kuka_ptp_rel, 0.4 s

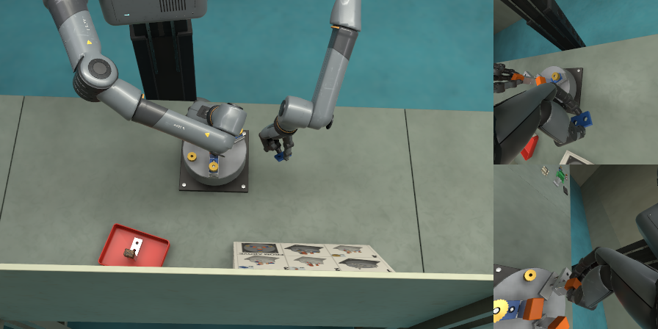R joints 86 8 -96 62 -63 100 10, 372 94 214, -19 14 -97, -62 -78 1, 15, tips 17 30 123, 25 62 124, 6 62 124, -14 43 57. L joints 77 86 -105 100 -68 52 50, 484 307 202, 49 15 -86, 68 56 48, 10, tips 17 -28 123, 25 -63 125, 6 -45 63, -14 -43 56. Torso joints 880. Camera 1108 42 1641, -38 10 -92, 15 99 5

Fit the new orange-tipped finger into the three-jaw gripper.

R: PTP_REL {A1 -0.91, A2 -0.32, A3 -0.34, A4 -0.67, A5 -0.22, A6 -0.88, A7 -0.31}
R: GRIP(0.5)
L: PTP_REL {A1 -0.02, A2 0.03, A3 0.00, A4 -0.01, A5 0.03, A6 -0.01, A7 -0.06}
L: GRIP(0.0)
